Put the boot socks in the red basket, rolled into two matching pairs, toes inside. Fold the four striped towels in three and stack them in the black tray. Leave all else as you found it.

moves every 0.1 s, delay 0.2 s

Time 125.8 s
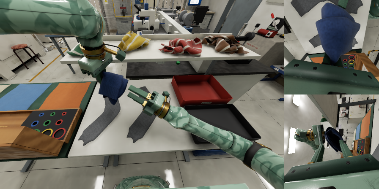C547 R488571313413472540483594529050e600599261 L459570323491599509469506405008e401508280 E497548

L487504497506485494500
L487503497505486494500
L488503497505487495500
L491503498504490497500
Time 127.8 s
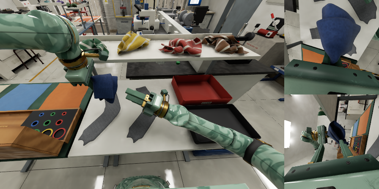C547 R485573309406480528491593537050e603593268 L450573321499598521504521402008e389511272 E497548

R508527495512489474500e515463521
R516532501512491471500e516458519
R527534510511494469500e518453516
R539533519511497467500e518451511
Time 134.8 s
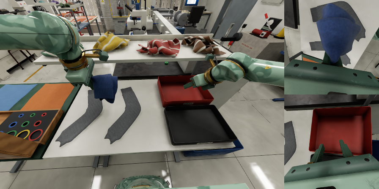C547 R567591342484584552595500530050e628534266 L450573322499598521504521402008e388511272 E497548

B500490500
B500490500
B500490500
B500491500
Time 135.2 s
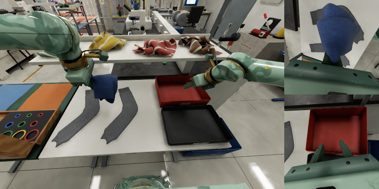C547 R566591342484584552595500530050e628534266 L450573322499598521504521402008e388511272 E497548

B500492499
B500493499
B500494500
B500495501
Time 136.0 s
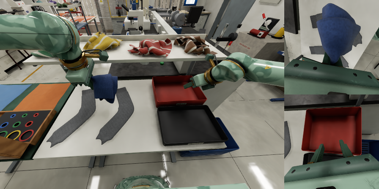C547 R567591342484584552595500530050e628534266 L450573322499598521504521402008e389511272 E497548

B500499500
B500498500
B500496500
B500495500
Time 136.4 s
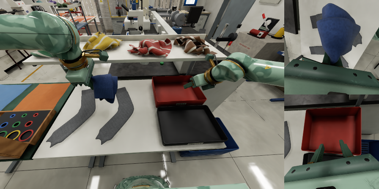C547 R567591342484584552595500530050e629534266 L450573322499598521504521402008e389511272 E497548

B500494500
B500493500
B500492500
B500491500
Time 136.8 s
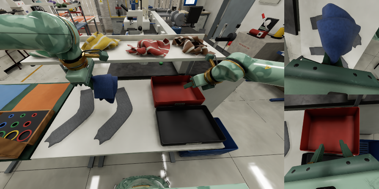C547 R567591342484584552595500530050e628534266 L450573322499598521504521402008e389511272 E497548

B500490500
B500490500
B500490500
B500489500
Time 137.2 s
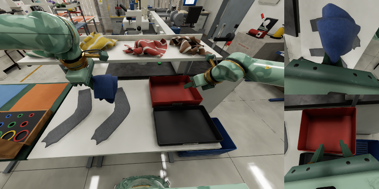C547 R567591342484584552595500530050e628534266 L450573322499598521504521402008e388511272 E497548

B500489500
B500489500
B500490500
B500490500
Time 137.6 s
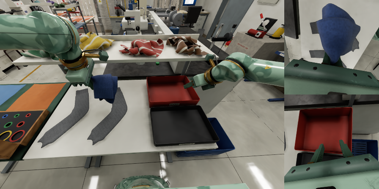C547 R566591342484584552595500530050e628534266 L450573322499598521504521402008e389511272 E497548

B500490500
B500491500
B500492500
B500492500
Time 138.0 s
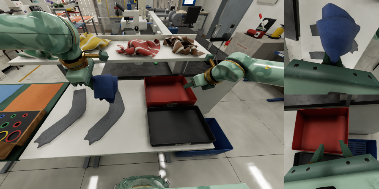C547 R567591342484584552595500530050e628534266 L450573322499598521504521402008e388511272 E497548

B500493500
B500495500
B500496499
hold
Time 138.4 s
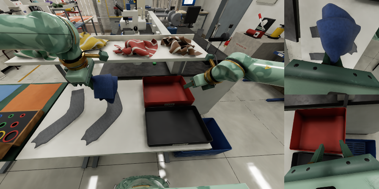C547 R566591342484584552595500530050e628534266 L450573322499598521504521402008e388511272 E497548

B500498500
hold
hold
B500498500
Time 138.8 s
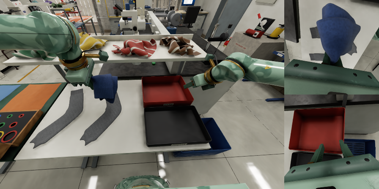C547 R567591342484584552595500530050e629534266 L450573322499598521504521402008e389511272 E497548

B500496500
B500495500
B500494500
B500493500
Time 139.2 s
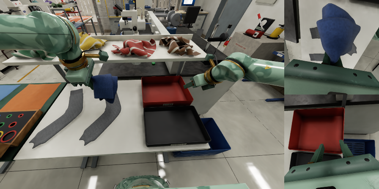C547 R567591342484584552595500530050e628534266 L450573322499598521504521402008e389511272 E497548

B500492500
B500492500
B500491500
B500490500
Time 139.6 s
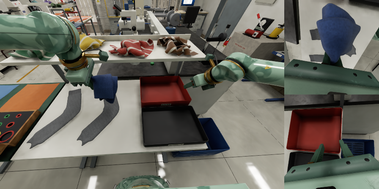C547 R567591342484584552595500530050e628534266 L450573322499598521504521402008e388511272 E497548

B500490500
B500489500
B500489500
B500489500
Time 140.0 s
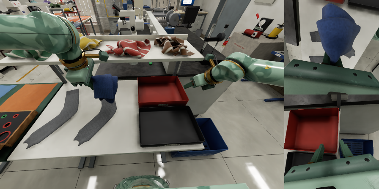C547 R566591342484584552595500530050e628534266 L450573322499598521504521402008e388511272 E497548

B500490500
B500490500
B500490500
B500491500
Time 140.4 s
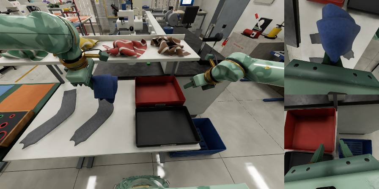C547 R567591342484584552595500530050e628534266 L450573322499598521505521402008e388511272 E497548

B500491500
B500492500
B500493500
B500495500
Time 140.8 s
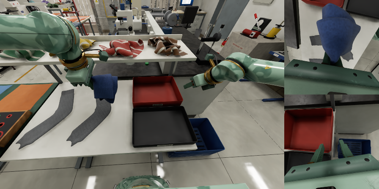C547 R567591342484584552595500530050e628534266 L450573322499598521504521402008e388511272 E497548

B500496500
B500497500
hold
hold
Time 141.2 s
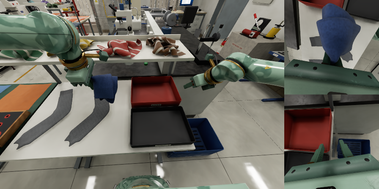C547 R567591342484584552595500530050e628534266 L450573322499598521504521402008e389511272 E497548

B500499500
B500497500
B500496500
B500495500
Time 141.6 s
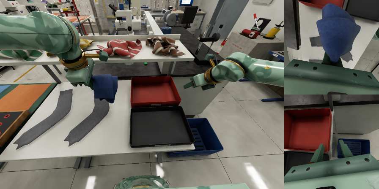C547 R567591342484584552595500530050e629534266 L450573322499598521505521402008e389511272 E497548

B500493500
B500492500
B500491500
B500491500
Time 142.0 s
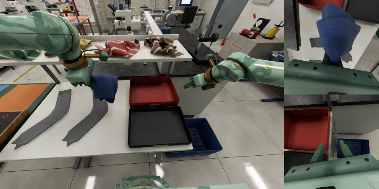C547 R567591342484584552595500530050e628534266 L450573322499598521504521402008e389511272 E497548

B500490500
B500489500
B500489500
B500490500
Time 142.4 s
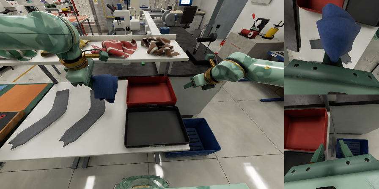C547 R567591342484584552595500530050e628534266 L450573322499598521505521402008e388511272 E497548

B500490500
B500490500
B500491500
B500492500
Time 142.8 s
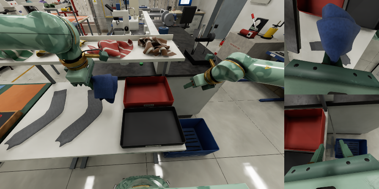C547 R567591342484584552595500530050e628534266 L450573322499598521505521402008e389511272 E497548

B500493500
B500494500
B500496500
hold
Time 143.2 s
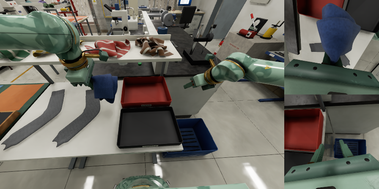C547 R567591342484584552595500530050e629534266 L450573322499598521504521402008e389511272 E497548

B500499500
hold
hold
hold
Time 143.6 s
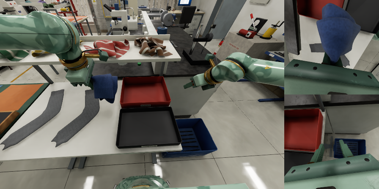C547 R567591342484584552595500530050e629534266 L450573322499598521505521402008e389511272 E497548

hold
hold
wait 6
L504501500502500500500
L510503502504500500500
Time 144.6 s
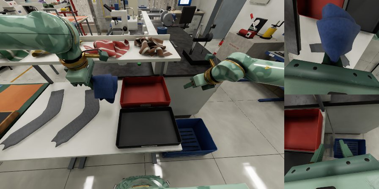C547 R567591342484584552595500530050e629534266 L450573322499598521504521402008e389511272 E497548

L519506505507500500500
L526508506510499500500
L530510507512500500500
L531510507512500500500
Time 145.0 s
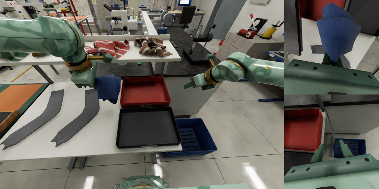C547 R567591342484584552595500530050e629534266 L455575323499596528504528404008e393511276 E497548

L532510507512500500500
L532510508512500500500
L533510508513500500500
L532510507513500500500
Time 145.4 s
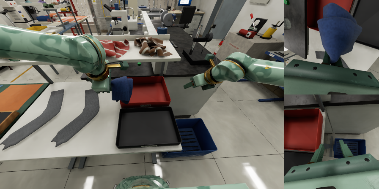C547 R567591342484584552595500530050e629534266 L467579326498591542504542409008e401511282 E497548

L532510506513500500500
L532510507512500500500
L531509508512500501500
L530509509512500501500
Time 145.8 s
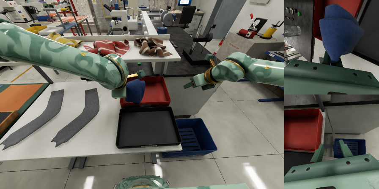C547 R567591342484584552595500530050e629534266 L480584329497582557504557418008e415512290 E497548

L526509512511500500500
L522509515509500500500
L517508519507501500500
L515509522506501500500
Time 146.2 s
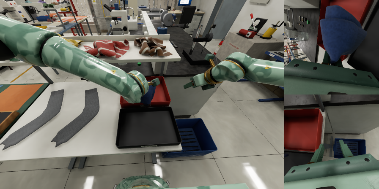C547 R566591342484584552595500530050e628534266 L493588333496572570504570429008e431516295 E497548

L514509523506500500500
L514508523506500500500
L514508523506500500500
L513509523506500500500
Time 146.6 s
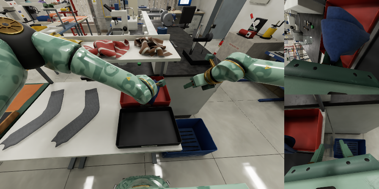C547 R567591342484584552595500530050e629534266 L500593342496565576503576435008e439522297 E497548

L510509522505500500500
L508508521504500500500
L505508520
L502508520
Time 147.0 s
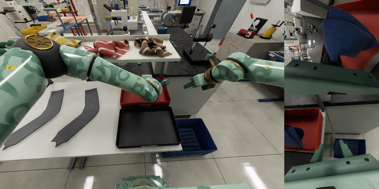C547 R566591342484584552595500530050e628534266 L506596352496559581503581441008e445529298 E497548

L500508519
L499508518e505507500
L499507518
L500507519
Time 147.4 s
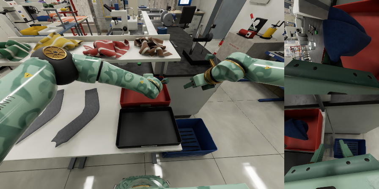C547 R567591342484584552595500530050e629534266 L508600361496558582504582442008e448535299 E497548

L500508518
L500508518
L500508517
L500506516
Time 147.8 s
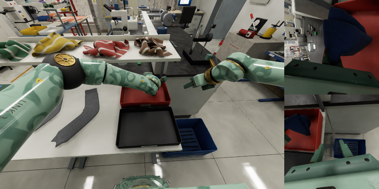C547 R567591342484584552595500530050e629534266 L508604369496558582503582442008e451539299 E497548

L500504512
L500502508
L500501503
hold
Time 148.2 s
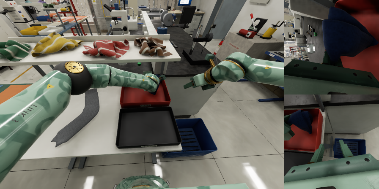C547 R567591342484584552595500530050e629534266 L508607376496558582503582442008e454543298 E497548

hold
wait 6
L500500499501501501500
hold
L500499500
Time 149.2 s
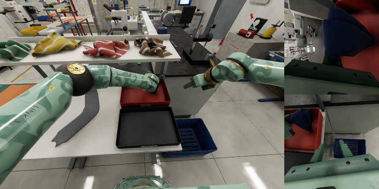C547 R567591342484584552595500530050e629534266 L508607377496558582503582443008e454544298 E497548

L500498502
L499498504501500500500
L499498507503500500500
L499498509504500500500
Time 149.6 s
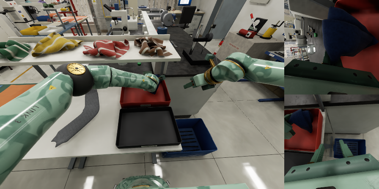C547 R567591342484584552595500530050e629534266 L508607377496557582502582443008e454544298 E497548

L499500508503500500500e500510499
L498503504503500500500e499512500
L499506499e496511499
L500507495e497510500
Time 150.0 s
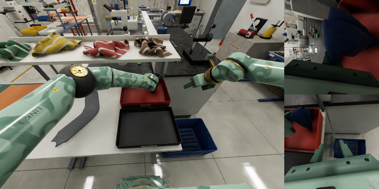C547 R566591342484584552595500530050e628534266 L508607380496554584502584446008e455547298 E497548

L500508492500500499500
L500508490499500500500
L500507489498500500500
L501506488
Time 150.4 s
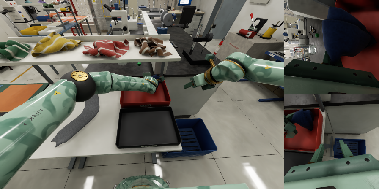C547 R566591342484584552595500530050e629534266 L507610378497553585503585447008e453551298 E497548

L501506488498500500500
L501506488498500500500
L500506489498499500500
L500508490498499500500
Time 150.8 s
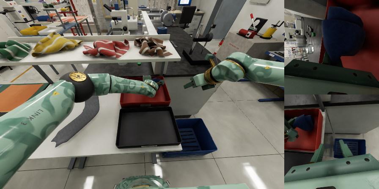C547 R567591342484584552595500530050e629534266 L508613374496555583502583445008e452551298 E497548

L500509492497500500500
L500510493
L500511493498500499500
L500510494498500499500
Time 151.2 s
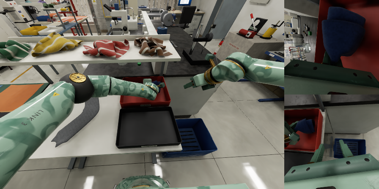C547 R567591342484584552595500530050e629534266 L508617370496559581503581441008e451552298 E497548

L500506496498500500500
L500503498
hold
hold
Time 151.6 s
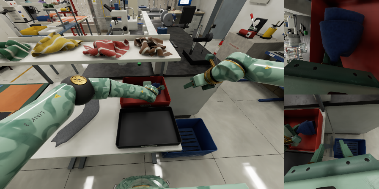C547 R567591342484584552595500530050e629534266 L508621368496561579503579439008e451555297 E497548

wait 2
L500499499500500500506
hold
L500499500500500500510
L499499501500500500507
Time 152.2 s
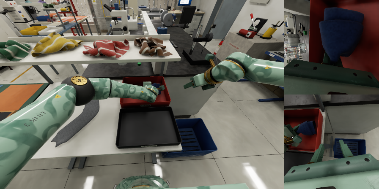C547 R567591342484584552595500530050e629534266 L508621368496561579503579439008e451555297 E497548

L499499501500500500510
L497499501
L496498501500500500506
L494498501
